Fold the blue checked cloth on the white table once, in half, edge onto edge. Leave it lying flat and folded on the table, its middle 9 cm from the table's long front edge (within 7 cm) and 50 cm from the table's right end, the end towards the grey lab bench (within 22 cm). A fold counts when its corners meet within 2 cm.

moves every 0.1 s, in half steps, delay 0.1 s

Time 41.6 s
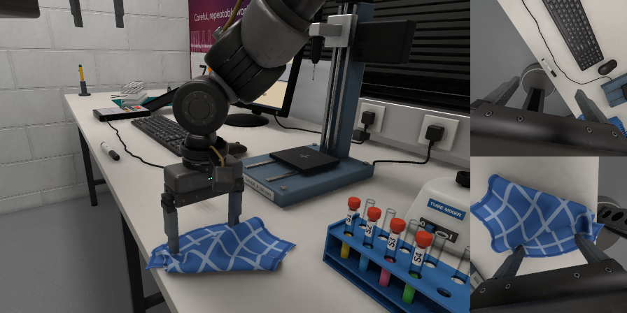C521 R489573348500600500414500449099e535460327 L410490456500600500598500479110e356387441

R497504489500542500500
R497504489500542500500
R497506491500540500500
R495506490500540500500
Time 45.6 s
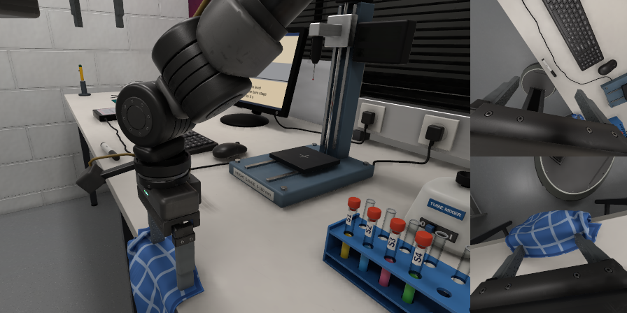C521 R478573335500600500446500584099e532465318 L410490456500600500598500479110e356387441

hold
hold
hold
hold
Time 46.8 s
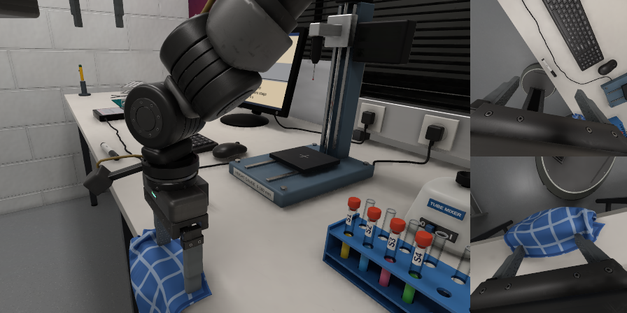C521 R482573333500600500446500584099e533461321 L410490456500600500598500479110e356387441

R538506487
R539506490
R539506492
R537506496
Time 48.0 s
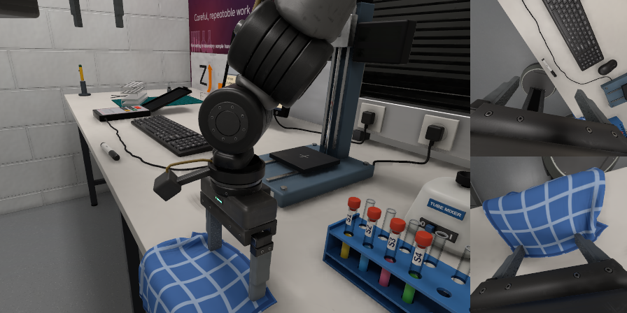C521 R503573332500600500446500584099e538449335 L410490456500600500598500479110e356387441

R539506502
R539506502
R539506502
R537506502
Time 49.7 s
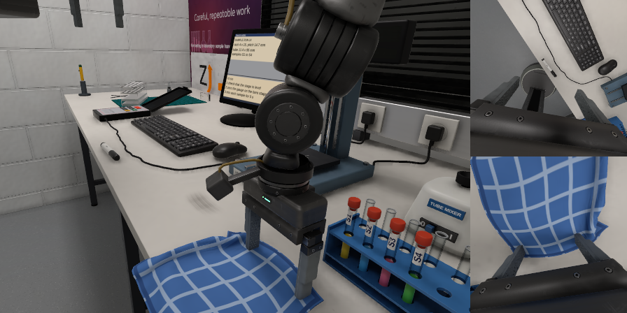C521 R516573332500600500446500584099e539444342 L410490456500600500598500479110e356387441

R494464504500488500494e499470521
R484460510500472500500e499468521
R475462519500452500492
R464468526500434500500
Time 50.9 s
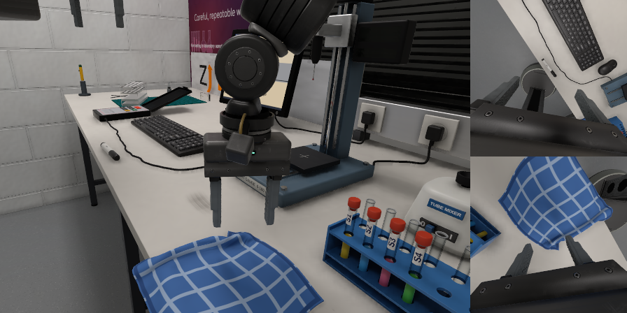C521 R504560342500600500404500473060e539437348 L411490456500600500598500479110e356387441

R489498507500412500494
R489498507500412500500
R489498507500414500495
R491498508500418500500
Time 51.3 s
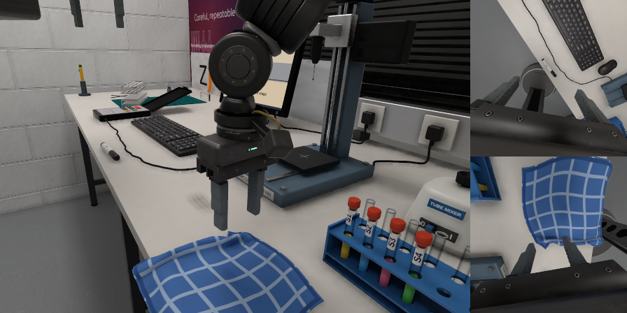C521 R502560343500600500435500424049e539437348 L411490456500600500598500479110e356387441

R492498506500426500500
R492498504500444500500
R495498503500462500500
R497498501500482500500
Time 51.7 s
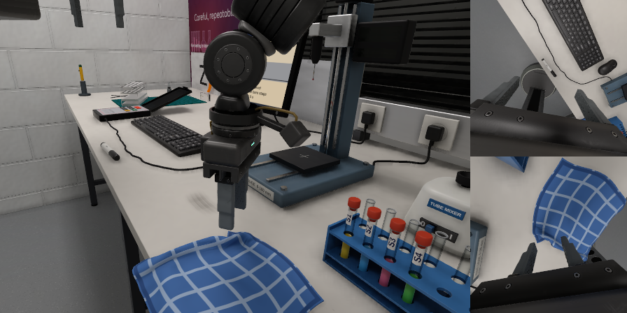C521 R500560344500600500475500403049e539437347 L411490456500600500598500479110e356387441

R499500502500494500497
R500500500500500500497
R500500500500500500497
R500500500500500500497
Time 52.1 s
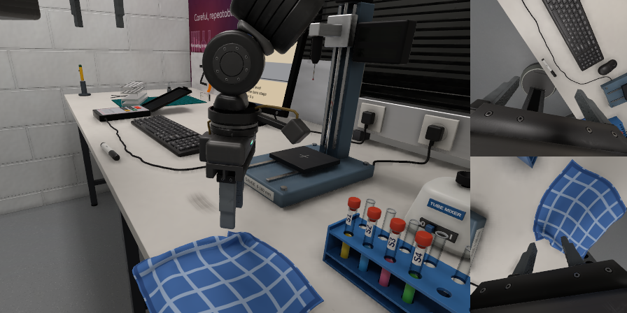C521 R500560344500600500480500402046e539437347 L411490456500600500598500479110e356387441

hold
hold
hold
R496504501500510500505
R492512499500520500514
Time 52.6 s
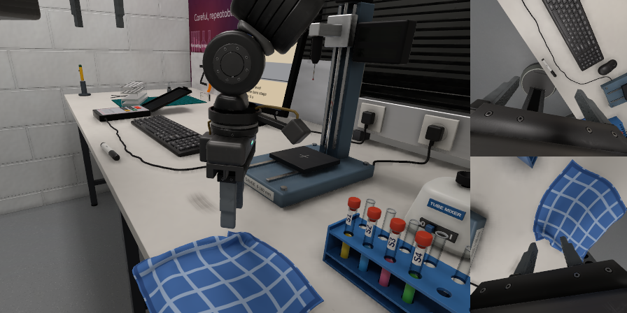C521 R500560344500600500479500402046e539438347 L411490456500600500598500479110e356387441

R484524499500538500500
R479534499500550500510
R478538501501550498500
R485538501501540498500
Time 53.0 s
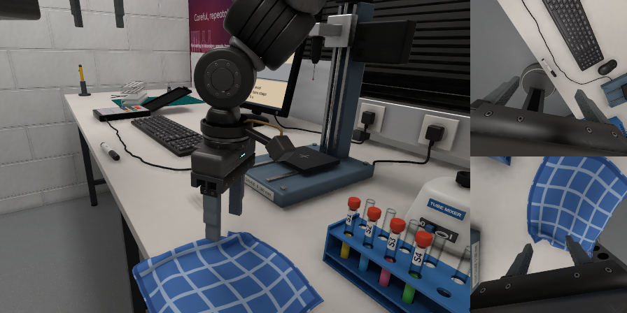C521 R496566344500600500451500413065e539446339 L411490456500600500598500479110e356387441

R491536501500524500500
R496532501
R498524499500502500500
R498516499
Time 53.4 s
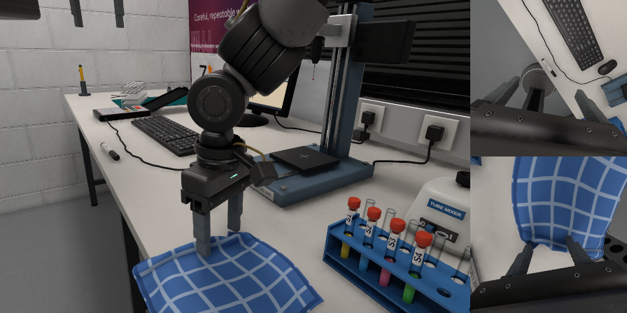C521 R495572344500600500442500418065e538453333 L411490456500600500598500479110e356387441

hold
R500502500
hold
hold
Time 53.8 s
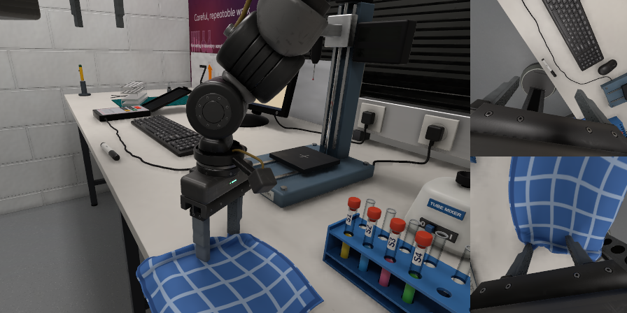C521 R495573344500600500442500418065e537454332 L411490456500600500598500479110e356387441

hold
hold
R500500500
R500502500
R500504500
R500506500
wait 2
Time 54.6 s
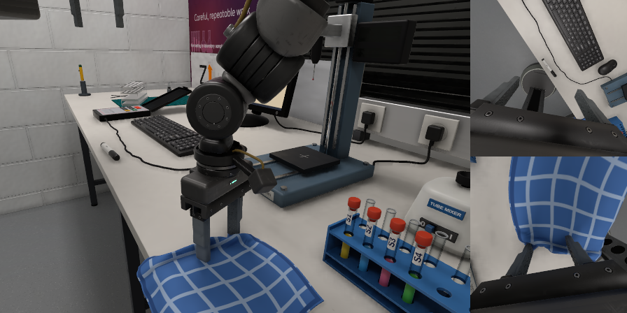C521 R495573344500600500442500418065e537454331 L410490456500600500598500479110e356387441

R501504503500500500515
R505504510
R510504516500500500530
R511504516
R509504511
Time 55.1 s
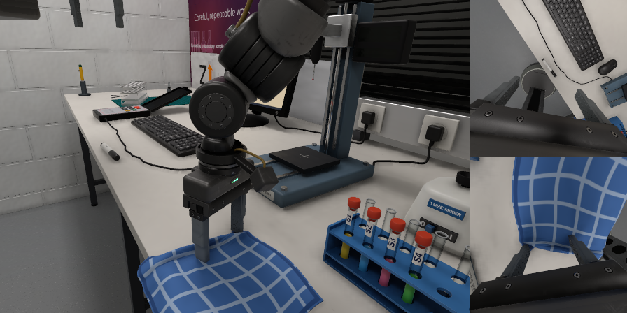C521 R496573346500600500442500418091e537454332 L410490456500600500598500479110e356387441

R506504506
hold
hold
hold
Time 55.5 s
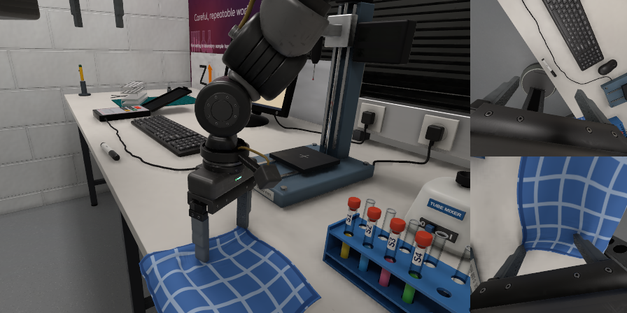C521 R497573347500600500442500418095e537454332 L410490456500600500598500479110e356387441

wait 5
R505504504
R506504508
R510504516
R512504521
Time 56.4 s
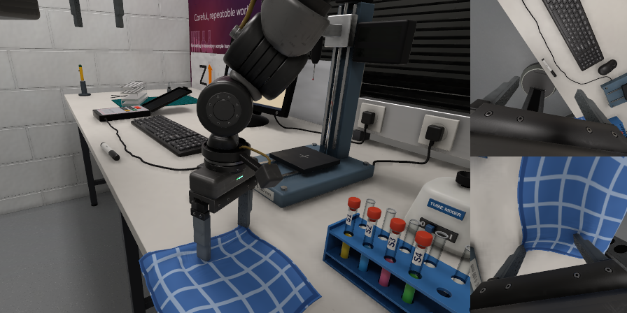C521 R498573349500600500442500418095e537454332 L410490456500600500598500479110e356387441

R515504526
R517504531
R515504532
R511504535
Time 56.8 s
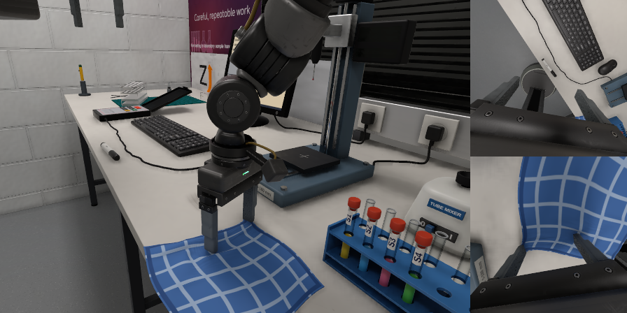C521 R501573354500600500442500418095e537455332 L410490456500600500598500479110e356387441

R505504535
R501504540
R497504541
R495504540
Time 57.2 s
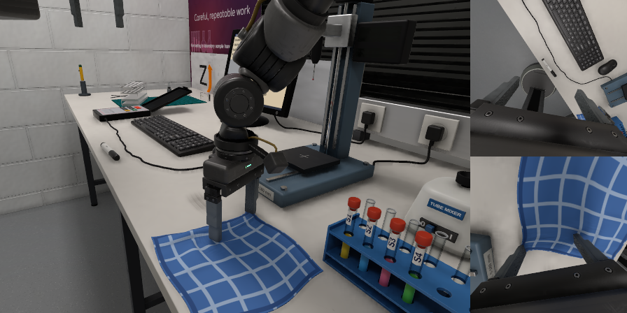C521 R501573361500600500442500418095e536460331 L410490456500600500598500479110e356387441

R492504542
R492504542
R494504538
R494504532
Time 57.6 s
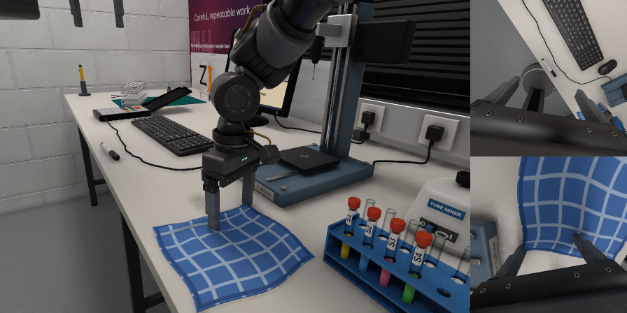C521 R500573369500600500442500418095e534469330 L410490456500600500598500479110e356387441

R496504524
R497504516
R499504510
R499504504
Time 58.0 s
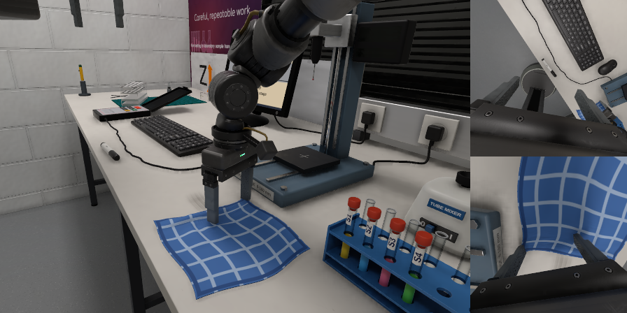C521 R499573372500600500442500418095e534473330 L410490456500600500598500479110e356387441

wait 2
R500498500
R500488500502500501497
R501474503500498500500
R501460503500494500480
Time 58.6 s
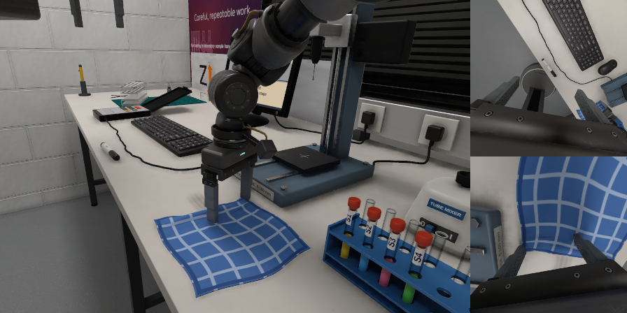C521 R499572372500600500442500418095e534471331 L411490456500600500598500479110e356387441

R506454508500486500500
R509454511500478500476
R513456517500470500500
R517458518500464500475
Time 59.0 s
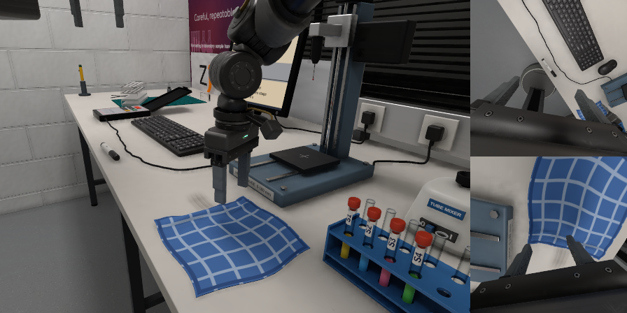C521 R500563374500600500452500412055e536463334 L410490456500600500598500479110e356387441

R517460518500464500500
R514466515499468502489
R509474511499478502500
R506482508500486500500
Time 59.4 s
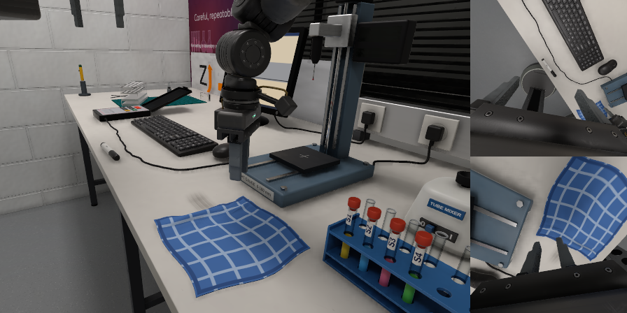C521 R503556377500600500473500404030e538457336 L411490456500600500598500479110e356387441

R503492505500492500500
hold
R500500500
hold
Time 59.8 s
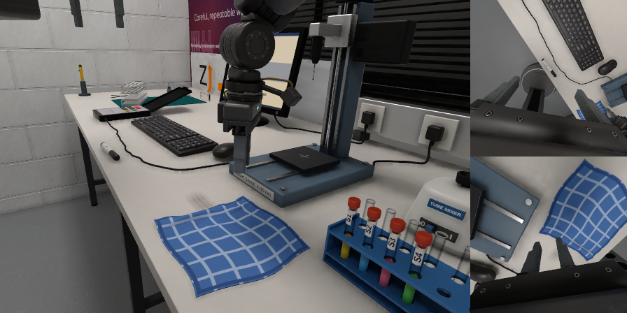C521 R504554378499600500478500403030e538456336 L411490456500600500598500479110e356387441

hold
R500508500
R500520500
R500540500
R502552501501502498500
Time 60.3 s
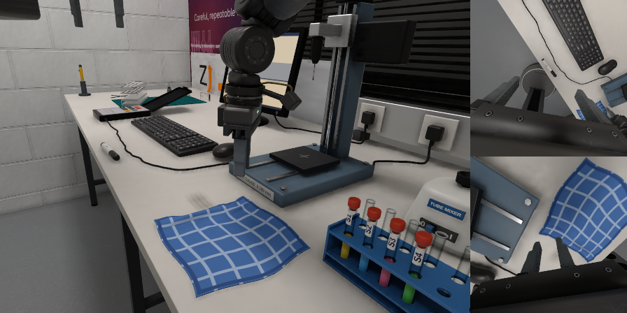C521 R504558378499600500478500403030e537460335 L410490456500600500598500479110e356387441

R502560501
R502558501
R500550500
R502538501
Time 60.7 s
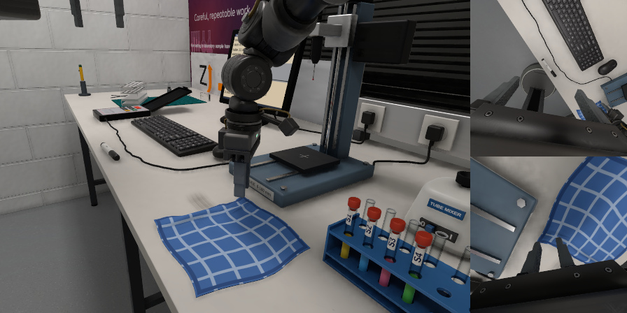C521 R504569378500600500477500403030e535471333 L411490456500600500598500479110e356387441

R500524500
R500514500
R500506500
hold
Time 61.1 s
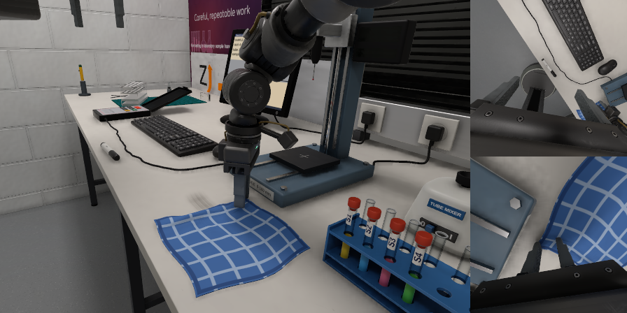C521 R505573378500600500477500403030e534474332 L411490456500600500598500479110e356387441

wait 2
R500502500
R500504500
R500506500
hold
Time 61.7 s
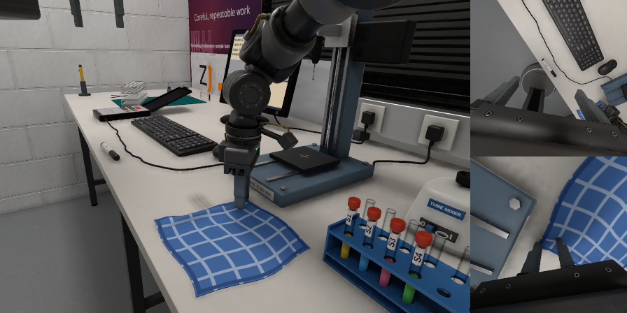C521 R505573378500600500477500403030e534474332 L410490456500600500598500479110e356387441

hold
R498506499500502500490
hold
R499504497500500500490
R500504500500500500490
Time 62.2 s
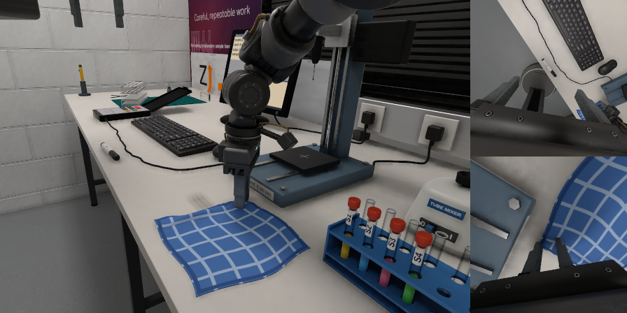C521 R505573378501600500476501403020e534474332 L410490456500600500598500479110e356387441

R500504500500500500490
R500504500500500500490
R499506497500500500493
R499504497499500502495
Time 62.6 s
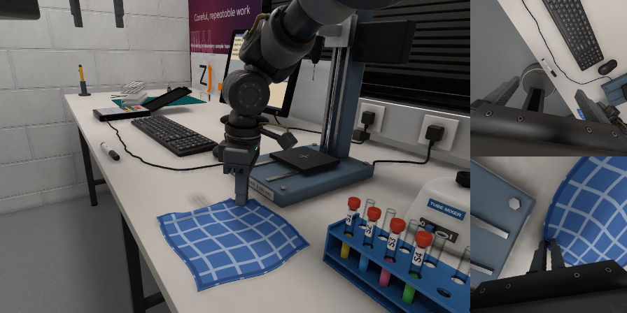C521 R505573378501600501476501403005e534474332 L410490456500600500598500479110e356387441

hold
hold
hold
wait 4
R498498493
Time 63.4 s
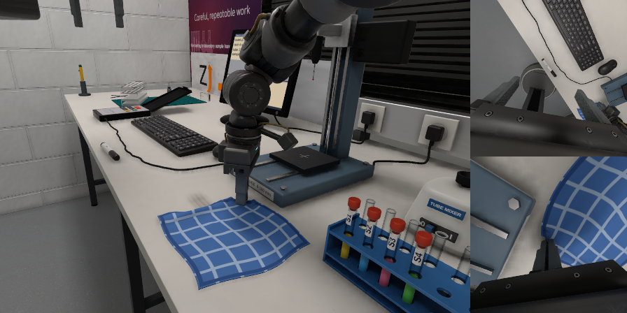C521 R505573378500600500476500403003e534474332 L410490456500600500598500479110e356387441

R498488487500504500500
R497474478498508499500
R496460469498512499500
R488456460497520501500
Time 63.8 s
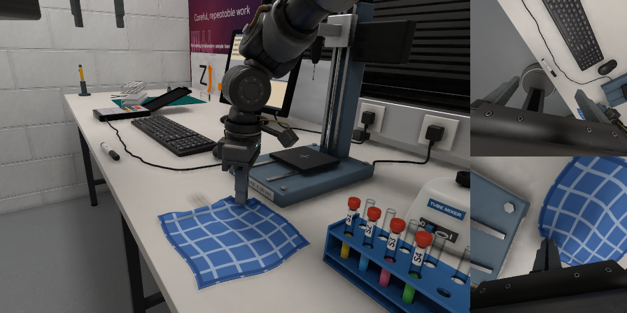C521 R504569374500600500472500404003e535467332 L411490456500600500598500479110e356387441

R484458453498528506500
R479466449497534508500
R478472446497538508500
R473480447497542508500
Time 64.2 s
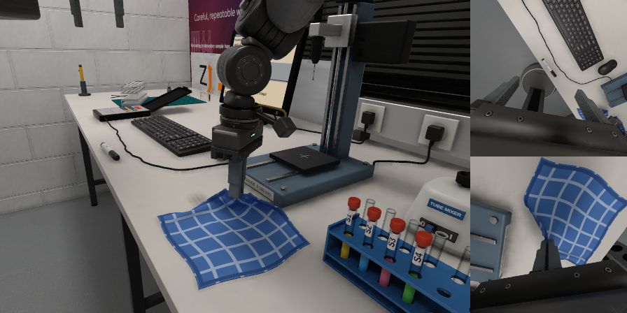C521 R500562364496600499452497412003e538449337 L411490456500600500598500479110e356387441

R470488446497544508500
R463494448497546508500
R457498452498550506500
R452502467499552504500
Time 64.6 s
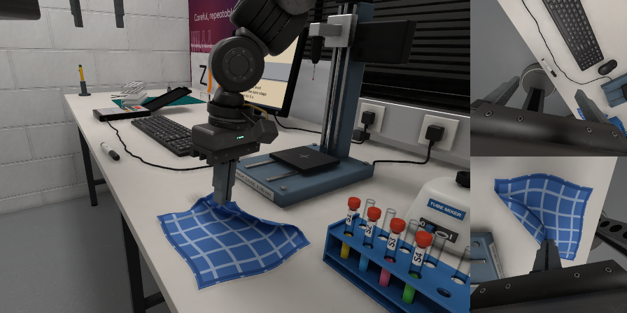C521 R494560354492600499427493432002e539442340 L411490456500600500598500479110e356387441

R445504482497552503500
R443506500493552502500
R445508513492552499500
R454510523492552499500
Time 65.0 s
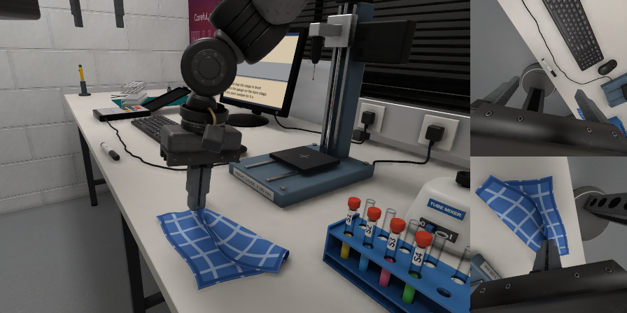C521 R483562353490600498408490462002e538453334 L411490456500600500598500479110e356387441

R465510524494550498500
R478508522494540498500
R487506515496528499500
R494504506
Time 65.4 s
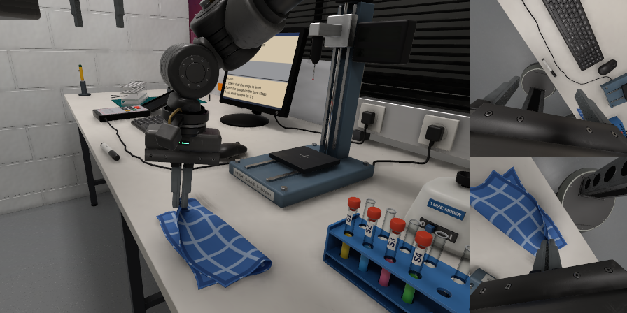C521 R478563358491600498401490489002e535468330 L411490456500600500598500479110e356387441

R497502501498506499500
hold
hold
hold
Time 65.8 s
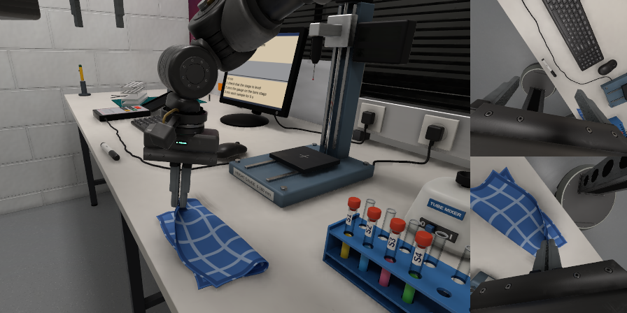C521 R477563358491600497401491492002e534470330 L411490456500600500598500479110e356387441

hold
R494500500499506504500
R487502500496514505500
R488508504496524501500
R489518507495530496500
R496526511493532489500
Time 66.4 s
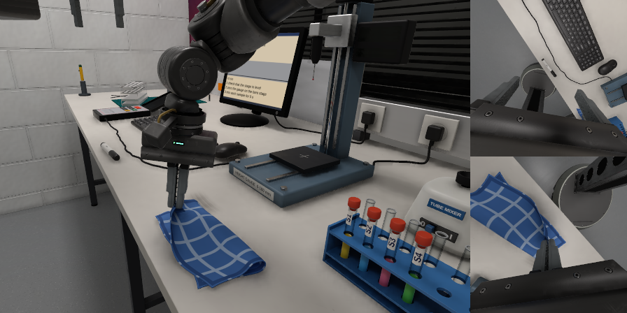C521 R475564358489599496401489503002e533475330 L411490456500600500598500479110e356387441

R502532513492528485500
R506526513494522485500e482562536
R506520508496516488500e489540532
hold
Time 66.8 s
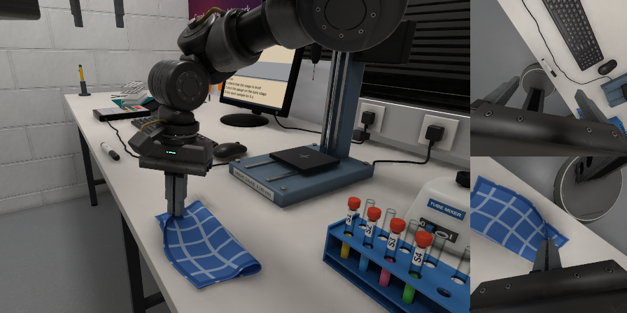C521 R476570360496600494402498521002e529487336 L411490456500600500598500479110e356387441

R501504503
R500500500
hold
hold
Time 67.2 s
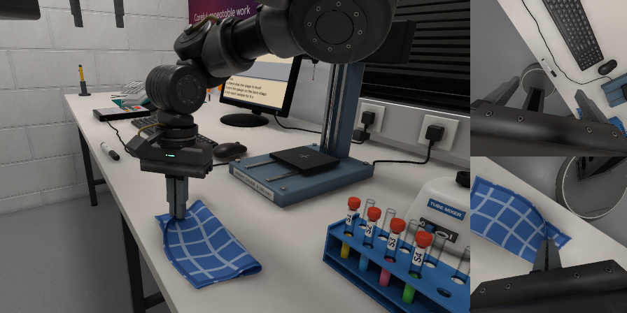C521 R476571361498600493403500523002e529488337 L411490456500600500598500479110e356387441

R500500500500500500504
R500500500500502500509e504494508
Re505492510
R502498501500500500511
R502490501499500502500
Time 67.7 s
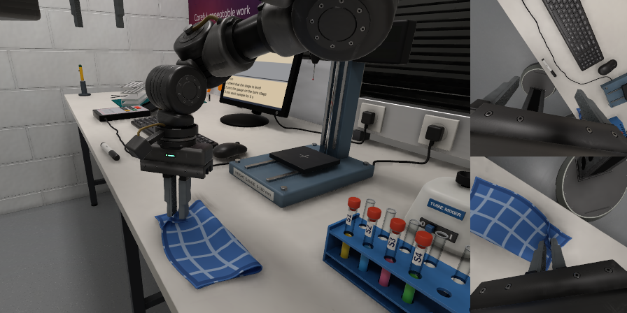C521 R476571361498600493403500524016e530487338 L411490456500600500598500479110e356387441

R507482498501500504500e515460501
R517474493501500504500
R529476489501500504500
R532488485501500504500
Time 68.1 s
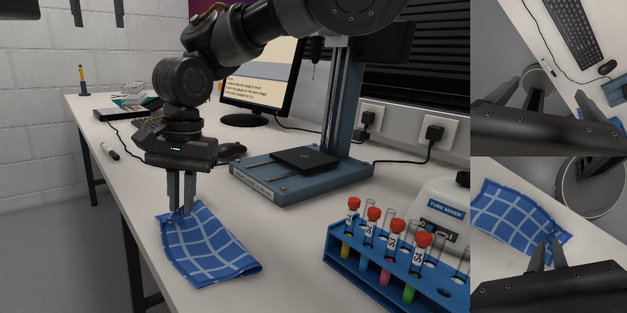C521 R479567360496600493403497524016e534477337 L411490456500600500598500479110e356387441

R534506486501500503497
R524522491
R512532496
R503530499
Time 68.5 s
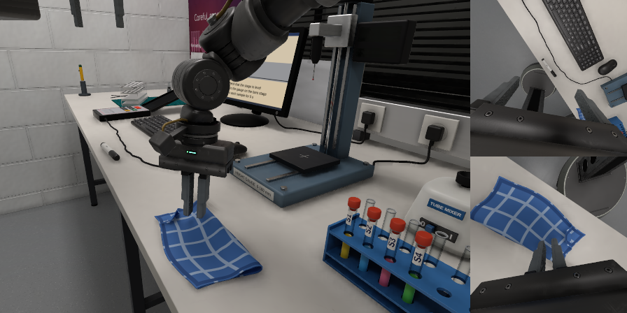C521 R484570358494600493403496524013e535469333 L411490456500600500598500479110e356387441

R500522500
hold
hold
R498500499
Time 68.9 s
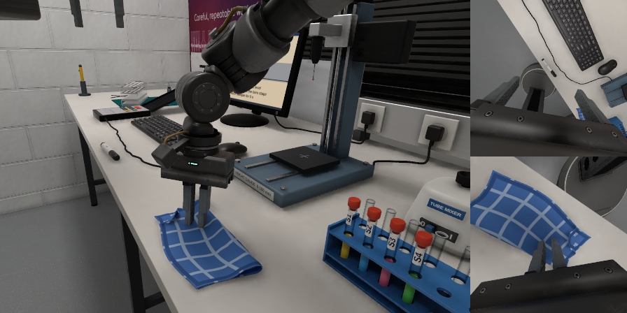C521 R484573358495600493403496524013e535471333 L411490456500600500598500479110e356387441

hold
R500500500
R500500500
R500502500
hold
R500502500
R496502501500500500515
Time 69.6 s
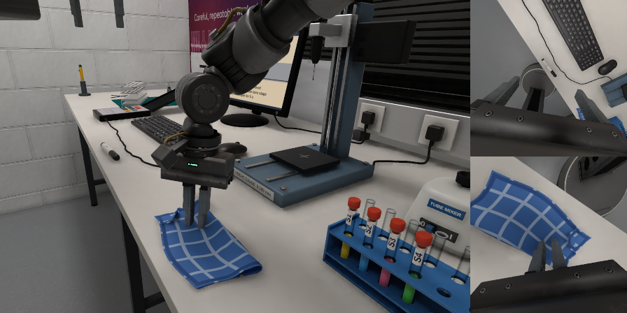C521 R484573358495600493403496524013e535471333 L411490456500600500598500479110e356387441

R489504503
R484502503500500500527
R484502503
R484504503500500500515
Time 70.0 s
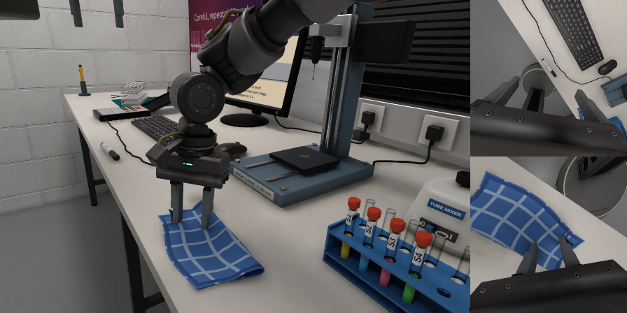C521 R482573358495600493403497524041e534474333 L410490456500600500598500479110e356387441

R482502504
R484504505500500500516
R481502506
R486502504
